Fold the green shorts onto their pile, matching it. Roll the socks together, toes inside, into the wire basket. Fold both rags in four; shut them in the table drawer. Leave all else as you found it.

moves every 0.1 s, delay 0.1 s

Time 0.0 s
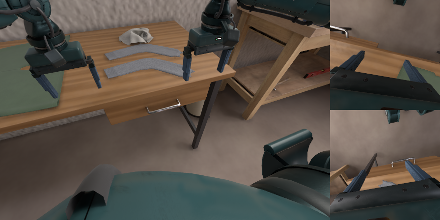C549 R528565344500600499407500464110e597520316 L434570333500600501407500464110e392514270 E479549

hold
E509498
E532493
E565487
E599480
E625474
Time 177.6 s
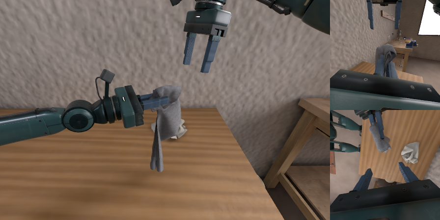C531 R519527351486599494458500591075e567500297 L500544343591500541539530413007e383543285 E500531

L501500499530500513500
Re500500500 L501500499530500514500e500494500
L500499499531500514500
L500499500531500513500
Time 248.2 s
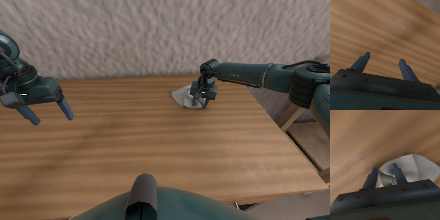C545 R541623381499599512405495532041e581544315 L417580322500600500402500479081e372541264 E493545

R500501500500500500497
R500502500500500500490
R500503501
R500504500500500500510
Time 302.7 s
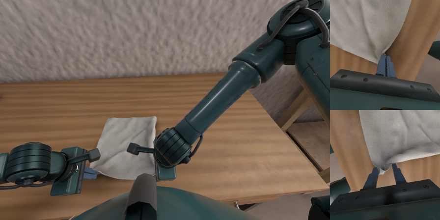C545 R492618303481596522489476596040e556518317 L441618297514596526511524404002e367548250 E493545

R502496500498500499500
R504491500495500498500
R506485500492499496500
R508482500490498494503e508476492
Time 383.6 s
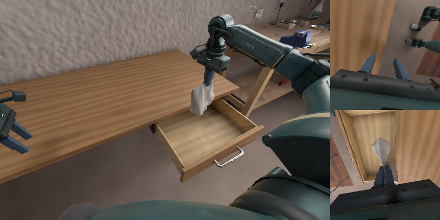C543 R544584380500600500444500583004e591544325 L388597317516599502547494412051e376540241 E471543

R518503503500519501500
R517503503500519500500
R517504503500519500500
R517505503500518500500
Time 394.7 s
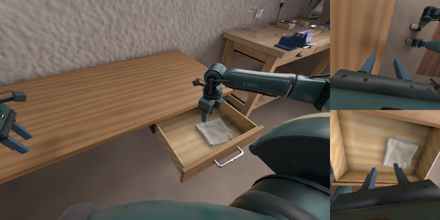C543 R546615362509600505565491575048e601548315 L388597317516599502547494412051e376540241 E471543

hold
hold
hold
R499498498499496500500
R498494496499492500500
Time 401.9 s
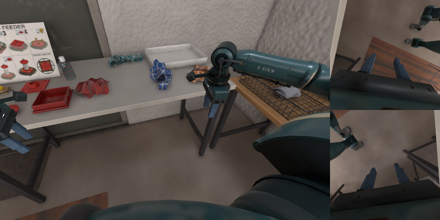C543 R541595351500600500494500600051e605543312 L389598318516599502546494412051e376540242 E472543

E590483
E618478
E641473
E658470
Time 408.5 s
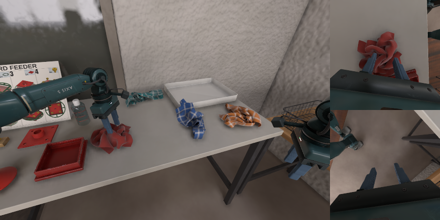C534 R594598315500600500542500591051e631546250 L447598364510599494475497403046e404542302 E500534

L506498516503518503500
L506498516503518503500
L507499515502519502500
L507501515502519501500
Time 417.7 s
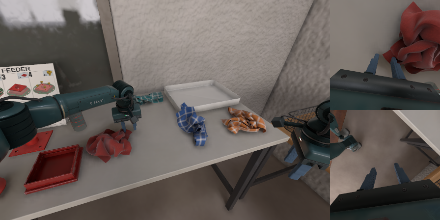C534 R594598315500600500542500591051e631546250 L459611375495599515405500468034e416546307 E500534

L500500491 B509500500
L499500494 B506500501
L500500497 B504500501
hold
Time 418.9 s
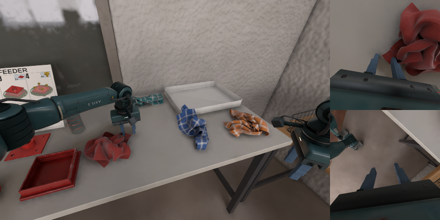C534 R594598315500600500542500591051e631546250 L459613371498600506405500468034e416547307 E500534

hold
hold
hold
hold
hold
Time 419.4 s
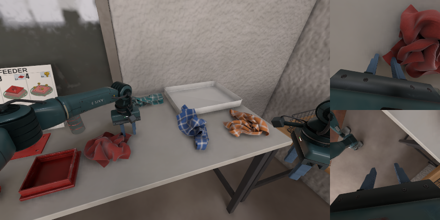C534 R594598315500600500542500591051e631546250 L459614370500600500405500468034e419548307 E500534

L499500501
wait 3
L500501500
L500502500
L500503500
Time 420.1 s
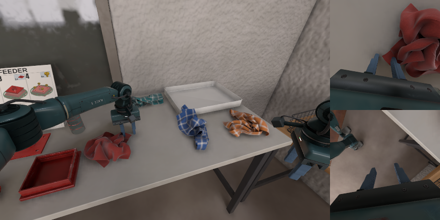C534 R594598315500600500542500591051e631546250 L459614371500600500405500468034e419548307 E500534

L500503500
L500503500
L500503500
L500503500500500500493
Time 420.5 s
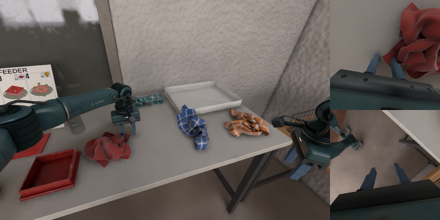C534 R594598315500600500542500591051e631546250 L459615371500600500405500468034e419549307 E500534

hold
hold
L500502500
L500503500500500500490
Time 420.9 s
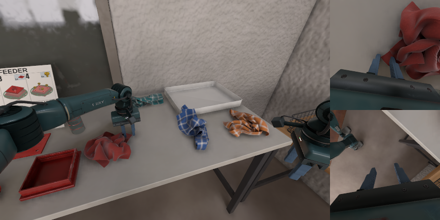C534 R594598315500600500542500591051e631546250 L458616371500600500405500468027e419549307 E500534

L500503500500500500490
hold
L501503500499501499503
L501504500499501499495
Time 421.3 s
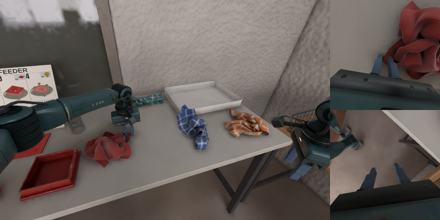C534 R594598315500600500542500591051e631546250 L458616371499600501405500468017e419549307 E500534

L500504500500500500500
hold
L500503500
L500503500500500499495
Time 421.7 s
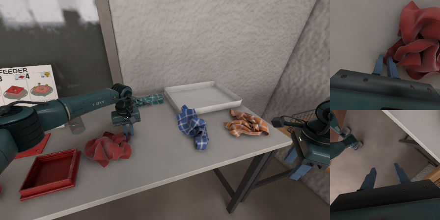C534 R594598315500600500542500591051e631546250 L458616371499600500405500469012e419549308 E500534

hold
L500504499499500500503
hold
L500503500500500500495
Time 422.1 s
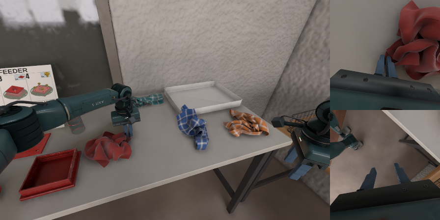C534 R594598315500600500542500591051e631546250 L459616371500600500405500469007e419549308 E500534

hold
L500504499
hold
hold
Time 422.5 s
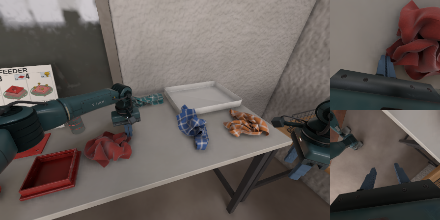C534 R594598315500600500542500591051e631546250 L459616371500600501405500469002e419549307 E500534

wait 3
L499496498499499500500
L499486497499498500500
L499473496499496500500
L499464493499495500500
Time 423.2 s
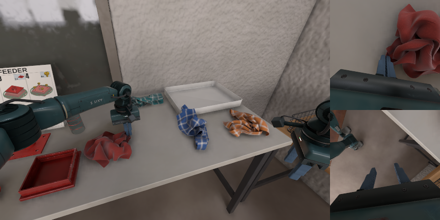C534 R594598315500600500542500591051e631546250 L458612370500600500406500467002e418548307 E500534

L499461492500495500500
L499461492500495500500
L499461491502494499500
L498461490505493499500
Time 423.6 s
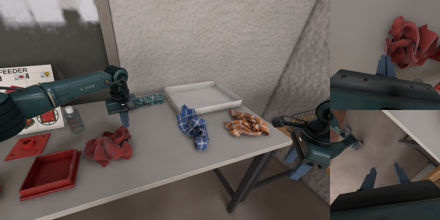C534 R594598315500600500542500591051e631546250 L458596367500600500408500460002e414540306 E500534

L498462490506493499500
L499463489506493499500
L499463488506493499500
L499463488507493499500
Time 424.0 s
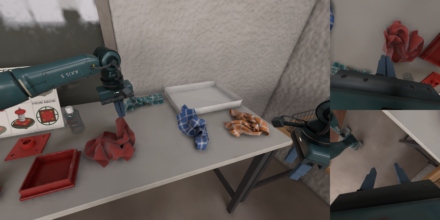C534 R594598315500600500542500591051e631546250 L457580363501600510413506451002e406533302 E500534

L499463488507493499500
L499463488506493499500
L499463488506493499500
L499463488506493499500
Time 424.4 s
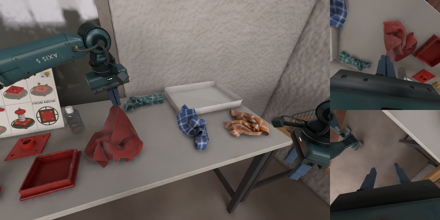C534 R594598315500600500542500591051e631546250 L457564357501598520419512443002e401526298 E500534

L500462488507493498500
L500462489508493498500
L500462489509494498500e493482489
L500462490509494497500e494482489
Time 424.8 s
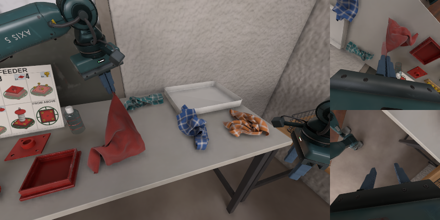C534 R594598315500600500542500591051e631546250 L457548353501595531425521437002e398520295 E500534

L500462489508494497500
L500463489508494497500
L501462490508494497500
L500461490508494497500
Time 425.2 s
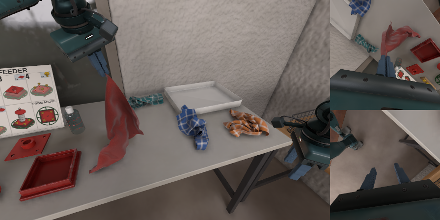C534 R594599315500600500542500591051e631546250 L457532348502591542432532434002e396513290 E500534

L501461489509494497500
L501463489509495498500
L501470491507496498500
L500478494504497498500
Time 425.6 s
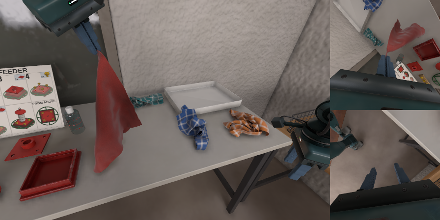C534 R594599315500600500542500591051e631546250 L457516344502585553439543434002e396507287 E500534

L500488498502498499500
L500496499501499500500
L500500500
hold
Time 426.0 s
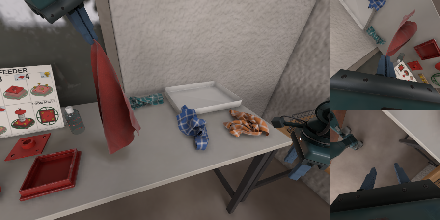C534 R594599315500600500542500591051e631546250 L457512342501583556441546434002e397504286 E500534

hold
hold
hold
hold
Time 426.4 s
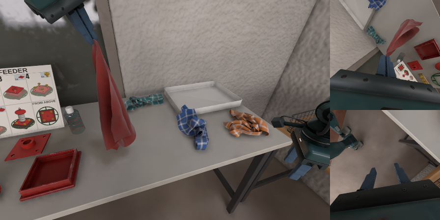C534 R594599315500600500542500591051e631546250 L457512342501583556441546434002e397504286 E500534

hold
hold
hold
hold
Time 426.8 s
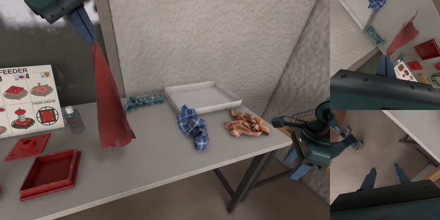C534 R594599315500600500542500591051e631546250 L457512342502583556441546434002e397504286 E500534

hold
hold
hold
hold
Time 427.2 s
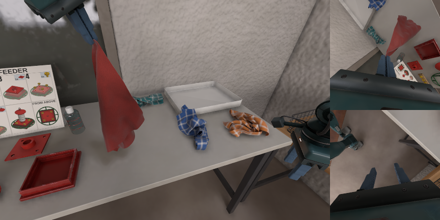C534 R594599315500600500542500591051e631546250 L457512342502583556441546434002e397504286 E500534

hold
hold
hold
hold
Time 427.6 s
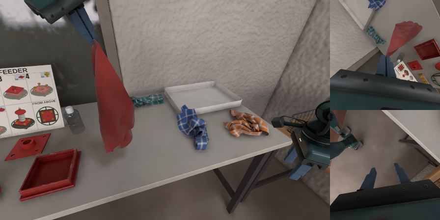C534 R594599315500600500542500591051e631546250 L457512342502583556441546434002e397504286 E500534

hold
hold
hold
hold
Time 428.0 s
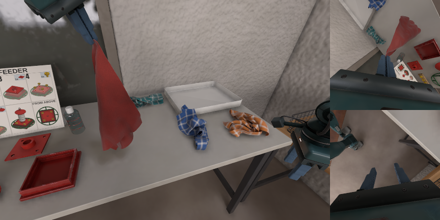C534 R594599315500600500542500591051e631546250 L457512342502583556441546434002e397504286 E500534

hold
hold
hold
hold
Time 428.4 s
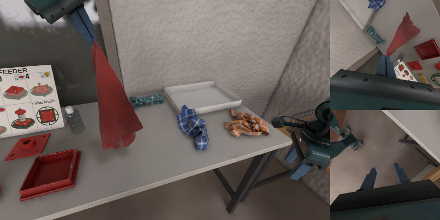C534 R594599315500600500542500591051e631546250 L457512342502583556441546434002e397504286 E500534

B499499498
B497496494
B493491488
B489486481
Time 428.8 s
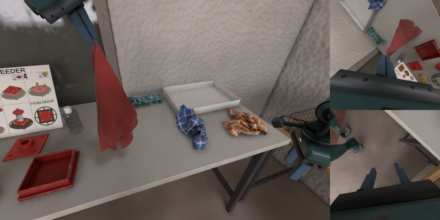C534 R594599315500600500542500591051e631546250 L457512342502583556441546434002e396504285 E500534

B486481474
B483477468
B480474463
B477471459
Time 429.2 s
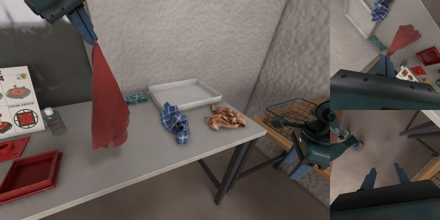C534 R594599315500600500542500591051e630546252 L457512342502583556441546434002e394504285 E500534

B475468455
B473466452
B471465450
B470463448
